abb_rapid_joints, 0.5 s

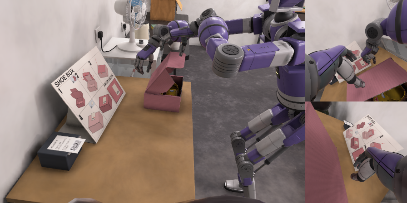R joints 100 17 -65 54 75 -57 -16, 690 -37 923, 3 4 -100, 70 71 5, 24, tips 15 27 125, 21 67 125, 4 67 125, -13 67 121. L joints 111 28 -74 115 38 -94 75, 556 14 1067, 28 -1 -96, -96 5 -28, 80, tips 15 1 124, 21 -94 125, 4 -94 125, -13 -95 121. Torso joints 415. Base. Camera 538 1113 1472, 8 -84 -54, -99 -11 3
T_ROB_R: MoveAbsJ [100.1,17.3,-65.3,54.4,75.4,-56.6,-15.7], vmax, fine, tool0;
T_ROB_R: g_MoveTo 24.4;
T_ROB_R: Set_thumb [15.2,27.3,124.6];
T_ROB_R: Set_index [20.7,66.7,125.1];
T_ROB_R: Set_middle [4.1,66.6,125.0];
T_ROB_R: Set_ring [-12.8,66.5,121.4];
T_ROB_L: MoveAbsJ [111.1,27.7,-73.7,114.9,37.7,-93.9,74.6], vmax, fine, tool0;
T_ROB_L: g_MoveTo 79.8;
T_ROB_L: Set_thumb [15.0,0.7,124.5];
T_ROB_L: Set_index [20.9,-94.0,125.3];
T_ROB_L: Set_middle [4.2,-94.2,125.3];
T_ROB_L: Set_ring [-12.6,-94.9,121.4];
Set_torso [414.9];
Set_base [0.0,0.0,0.0];

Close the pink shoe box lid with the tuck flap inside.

T_ROB_R: MoveAbsJ [98.9,17.0,-65.6,54.7,74.4,-55.5,-15.0], vmax, fine, tool0;
T_ROB_R: g_MoveTo 10.5;
T_ROB_R: Set_thumb [15.3,36.1,124.7];
T_ROB_R: Set_index [20.6,60.0,125.2];
T_ROB_R: Set_middle [4.1,58.2,125.1];
T_ROB_R: Set_ring [-12.8,58.1,121.5];
T_ROB_L: MoveAbsJ [107.2,29.2,-76.0,119.6,32.9,-93.9,77.5], vmax, fine, tool0;
T_ROB_L: g_MoveTo 80.3;
T_ROB_L: Set_thumb [15.1,1.4,124.7];
T_ROB_L: Set_index [20.8,-94.1,125.2];
T_ROB_L: Set_middle [4.3,-94.8,125.3];
T_ROB_L: Set_ring [-12.7,-95.3,121.8];
Set_base [0.1,0.3,0.0];
